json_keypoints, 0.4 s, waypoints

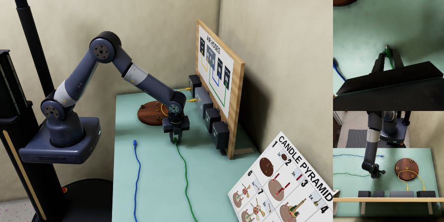R 561 18 22, -5 20 -98, 97 23 0, 26. Base. Camera 635 -925 776, -10 84 -54, 100 9 -4
{"arm": {"points": [566.4, -5.7, 139.2, 538.3, 12.8, 21.7, 583.4, 23.7, 21.8]}, "base": [0.0, 0.0, 0.000]}

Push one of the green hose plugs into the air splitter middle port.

{"arm": {"points": [565.6, -4.5, 133.6, 537.6, 14.0, 16.1, 582.7, 24.9, 16.2]}}
